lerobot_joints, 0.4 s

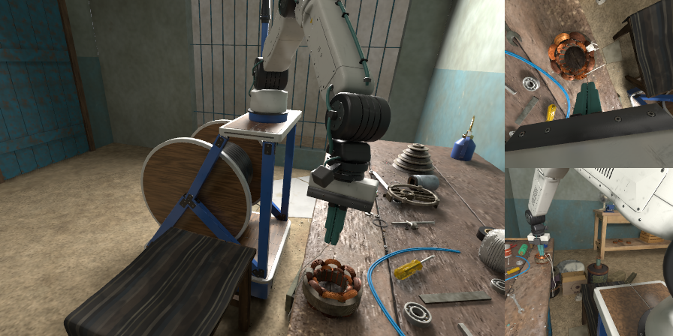R joints 64 55 75 -8 44 44, 548 -720 768, -3 -15 -99, -98 22 0, 1. Camera 525 -1166 1074, -28 88 -38, 95 31 3
{"j1.pos": 64.0, "j2.pos": 54.9, "j3.pos": 75.1, "j4.pos": -7.8, "j5.pos": 43.6, "j6.pos": 43.9, "grip.pos": 1}

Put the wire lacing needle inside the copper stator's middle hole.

{"j1.pos": 61.2, "j2.pos": 54.2, "j3.pos": 78.9, "j4.pos": -38.7, "j5.pos": 30.6, "j6.pos": 72.2, "grip.pos": 0}
